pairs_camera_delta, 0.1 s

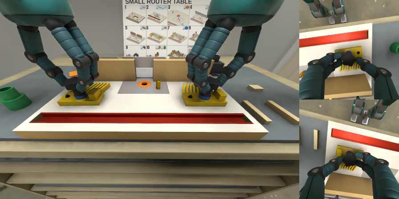R 121 -37 194, -1 78 62, -96 16 -21, 26, tips 0 -22 145, 12 21 146, -12 20 146. L -151 -39 196, -1 79 62, -98 -12 14, 32, tips 0 25 145, 12 -24 147, -12 -24 147. Base. Head 0 38. Camera 179, 0 -79 -62

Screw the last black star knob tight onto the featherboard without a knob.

R: position x=+0 y=+0 z=+0 rotation rx=+0.0 ry=+2.2 rz=+1.6 grip=+1 thumb thumb_x=+0 thumb_y=-2 thumb_z=+0 index index_x=+0 index_y=+2 index_z=+0 middle middle_x=+0 middle_y=+2 middle_z=+0 | L: position x=+0 y=+0 z=+0 rotation rx=+0.0 ry=-2.1 rz=-1.7 grip=-17 thumb thumb_x=+0 thumb_y=-1 thumb_z=+0 index index_x=+0 index_y=+3 index_z=+0 middle middle_x=+0 middle_y=+5 middle_z=+0 | base forward=+0 left=+0 turn_left=+0.0
